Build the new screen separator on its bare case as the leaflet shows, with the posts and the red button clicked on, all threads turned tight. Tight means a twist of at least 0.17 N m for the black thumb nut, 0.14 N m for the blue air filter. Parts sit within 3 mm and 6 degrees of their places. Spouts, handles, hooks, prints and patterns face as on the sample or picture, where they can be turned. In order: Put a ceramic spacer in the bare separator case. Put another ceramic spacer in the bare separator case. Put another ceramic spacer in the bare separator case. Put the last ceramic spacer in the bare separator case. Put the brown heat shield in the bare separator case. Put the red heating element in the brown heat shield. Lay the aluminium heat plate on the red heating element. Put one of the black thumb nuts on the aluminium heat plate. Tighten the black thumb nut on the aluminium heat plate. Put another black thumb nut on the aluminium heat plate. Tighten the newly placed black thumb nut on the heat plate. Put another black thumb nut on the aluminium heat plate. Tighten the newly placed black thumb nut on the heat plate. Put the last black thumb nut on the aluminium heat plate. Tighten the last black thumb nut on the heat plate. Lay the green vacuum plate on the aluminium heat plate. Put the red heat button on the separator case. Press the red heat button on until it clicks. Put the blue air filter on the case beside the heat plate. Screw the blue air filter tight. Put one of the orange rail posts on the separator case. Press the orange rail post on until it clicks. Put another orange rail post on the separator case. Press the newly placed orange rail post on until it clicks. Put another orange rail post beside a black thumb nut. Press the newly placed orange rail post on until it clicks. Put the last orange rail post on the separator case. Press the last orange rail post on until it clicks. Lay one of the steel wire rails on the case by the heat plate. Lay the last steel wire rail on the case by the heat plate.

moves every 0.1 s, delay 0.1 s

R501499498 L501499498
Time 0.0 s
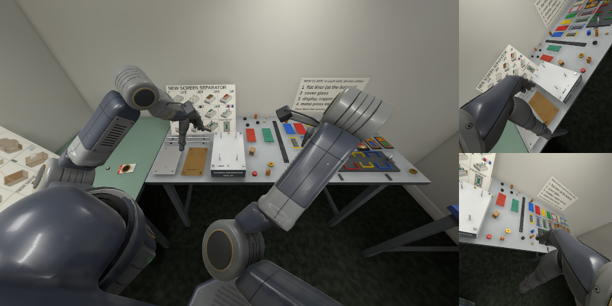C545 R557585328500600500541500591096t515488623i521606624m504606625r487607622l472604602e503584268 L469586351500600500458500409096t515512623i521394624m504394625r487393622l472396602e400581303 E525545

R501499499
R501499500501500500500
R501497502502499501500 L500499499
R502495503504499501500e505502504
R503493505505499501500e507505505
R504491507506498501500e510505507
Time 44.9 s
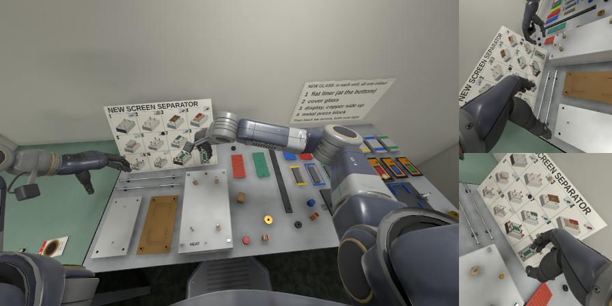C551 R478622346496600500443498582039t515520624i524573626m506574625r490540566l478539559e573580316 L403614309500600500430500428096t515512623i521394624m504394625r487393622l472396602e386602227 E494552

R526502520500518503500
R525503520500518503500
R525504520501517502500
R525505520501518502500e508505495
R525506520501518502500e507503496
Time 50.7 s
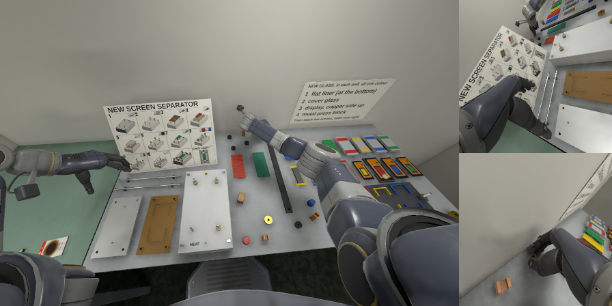C551 R541651403496596528586489551010t516535624i524561625m507561625r490541558l479541552e566593312 L403614309500600500430500428096t515512623i521394624m504394625r487393622l472396602e386602227 E494552

R491472477500490500500l500501499e527496494
R486473470500486500500t501509497m500495498e529499490
R483478465500483500500t501511496i499495498r500502499e528502488
R482484463500482500500t501512496i499494498m500494498e526503487
R481488462500481500500e523504486
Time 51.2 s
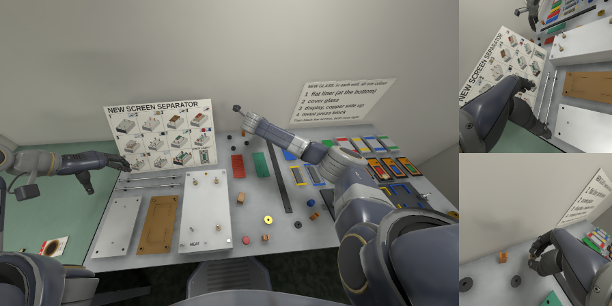C551 R533638389489596527571488570010t516536624i524561625m506560625r490543556l478542551e580593308 L403614309500600500430500428096t515512623i521394624m504394625r487393622l472396602e386602227 E494552

R481491462499481500500e520504486
R481493462499482500500e518503487
R481492462500482501500t500507498i499494498m500496498e517501488
R480492462500481501500i499492497e516500489
R480492462500481500500e513499491
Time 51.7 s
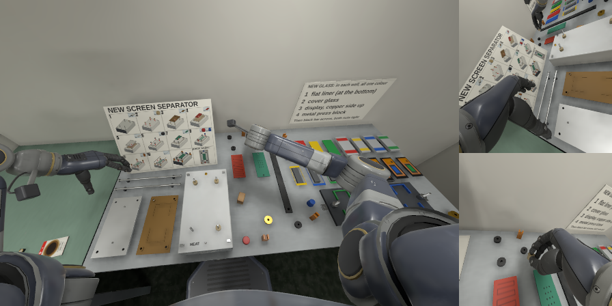C551 R522633368480596522542488590001t516541622i524560625m506556624r490543556l478542551e592594301 L403614309500600500430500428096t515512623i521394624m504394625r487393622l472396602e386602227 E494552

R481492462499481500500m500499500e511498492
R481492463499481500500e510497493
R481492463500482500500e508496495
R481491462500482500500t500503499i498493498m500501501e508495496
R481491462500481500500e507495497
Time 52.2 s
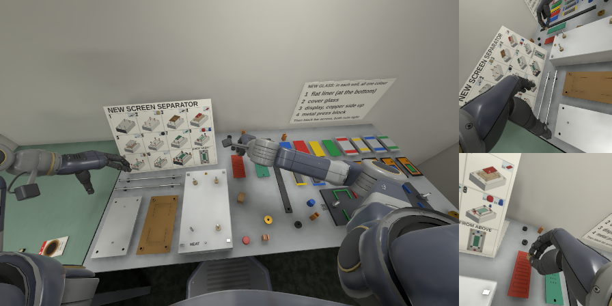C551 R511629347475596514509488599001t515541623i524559625m506555624r490543556l478542551e598593296 L403614309500600500430500428096t515512623i521394624m504394625r487393622l472396602e386602227 E494552

R480492462500481500500e505495499
R480492462499481500500t501504499i499496499m500499499e503494501
R480491462499481501500e501493503
R480492462500482501500e499493505
R480493463500482500500t500504499
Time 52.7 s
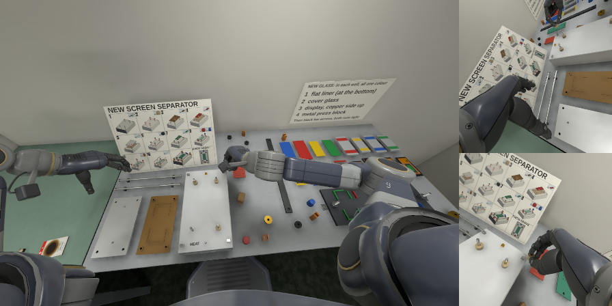C551 R499624327471596504473488596002t516541623i524559625m506556624r490543556l478542551e600590296 L403614309500600500430500428096t515512623i521394624m504394625r487393622l472396602e386602228 E494552

R480494463500481500500t500505499i499495499
R481495462500481500500
R480496461499481500500i499494498m500499500
R480497462499482500500t500505498m500498500e487494514
R480497463500482501500e485494514
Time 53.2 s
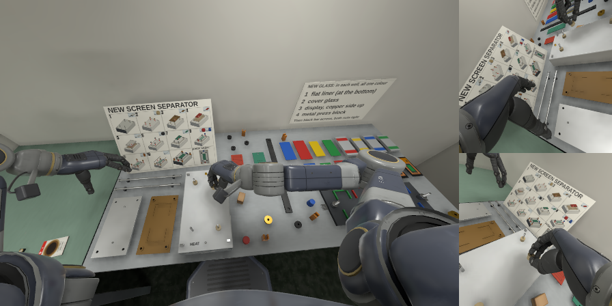C551 R488622306472596493441489580001t515541623i524559626m506555624r490543556l478542551e596588301 L403614309500600500430500428096t515512623i521394624m504394625r487393622l472396602e386602228 E494552

R481498463500482501500e483496513
R480498463500482500500
R480498463500481500500
R481499465500482500500
R484502468500485500500
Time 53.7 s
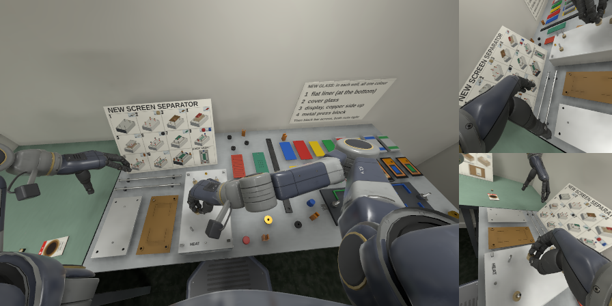C551 R477621285476596484417489555001t515541623i524559626m506555624r490543556l478542551e585586309 L403614309500600500430500428096t515512623i521394624m504394625r487393622l472396602e386602228 E494552

R488504476500489501500
R493506484499493501500e490501503
R497506492499496500500
R500504497
R501502499
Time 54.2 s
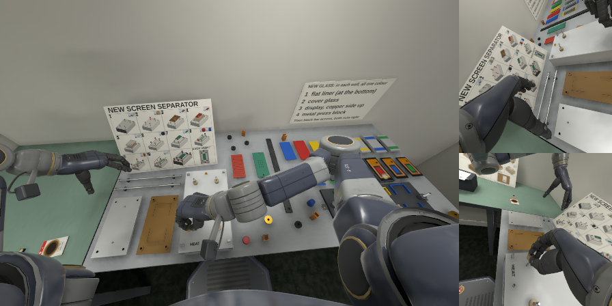C551 R472624276479596480410489542001t515541623i524559626m506555624r490543556l478542551e576586313 L403614309500600500430500428096t515512623i521394624m504394625r487393622l472396602e386602228 E494552

hold
hold
R503500503501500503500
R505499507501500507500
R508498509501500510500
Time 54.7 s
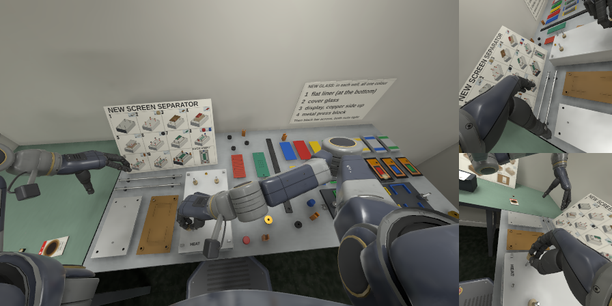C551 R473624277476595481410486541001t515541623i524559626m506555624r490543556l478542551e578587312 L403614309500600500430500428096t515512623i521394624m504394625r487393622l472396602e386602228 E494552

R509499511502500511500
R509501512502500511500
R508504513502500510500
R508507514502500510500
R508510513501500509500
